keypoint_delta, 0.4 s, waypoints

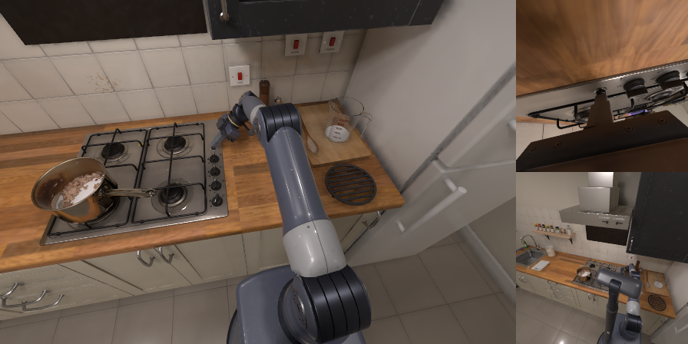R -178 645 649, -67 70 -23, 32 0 -95, 0. Base. Head -10 52. Camera 675, 0 79 62, 100 0 0

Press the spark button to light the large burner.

R499502498501500504503500496 B500500500 E502500
